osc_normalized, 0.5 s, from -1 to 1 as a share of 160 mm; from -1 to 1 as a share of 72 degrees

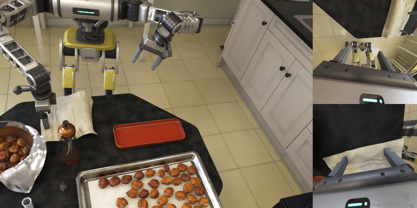R 540 -128 13, 0 0 -100, -99 -15 0, 104. L 410 251 206, 0 -38 -93, 0 -93 38, 79. Camera 1271 108 893, -67 18 -72, 10 98 16

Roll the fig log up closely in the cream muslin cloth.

[-0.019, -0.044, 0.009, 0.000, 0.000, 0.000, -0.89, 0.000, 0.000, 0.000, 0.000, 0.000, 0.000, -0.44]
